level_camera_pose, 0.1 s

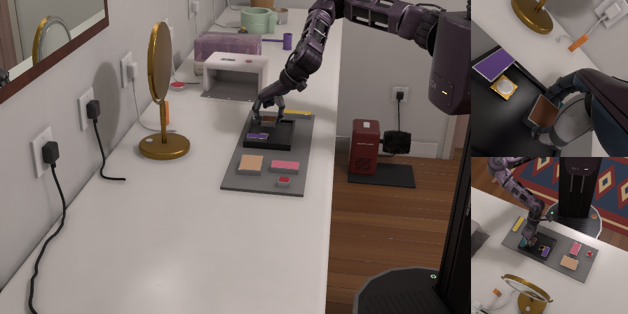R 101 684 1592, 1 100 4, -99 0 17, 37, tips 13 15 104, 20 64 105, 6 64 105, -9 35 47, -18 35 42. Base. Camera 735, 0 45 89, 100 -1 0
R525671648501600504401500517037t500500500i500500500m500500500r500500500l500500500 B500500500

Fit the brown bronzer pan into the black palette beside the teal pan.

R525672648501600504401500517021t502512498i499493499m500494499
